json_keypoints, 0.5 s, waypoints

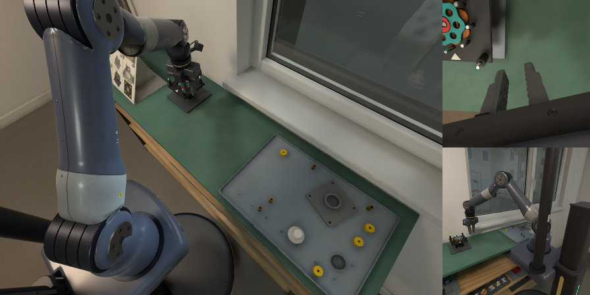R 517 298 134, 1 0 -100, 35 -93 0, 24. Base. Camera 207 -234 691, 32 40 -86, 70 -71 -7
{"arm": {"points": [516.4, 297.9, 253.8, 509.3, 319.0, 133.9, 525.0, 277.7, 133.8]}, "base": [0.0, 0.0, 0.000]}

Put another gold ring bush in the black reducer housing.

{"arm": {"points": [482.8, 121.6, 236.0, 475.5, 142.2, 116.0, 491.1, 101.0, 116.1]}}
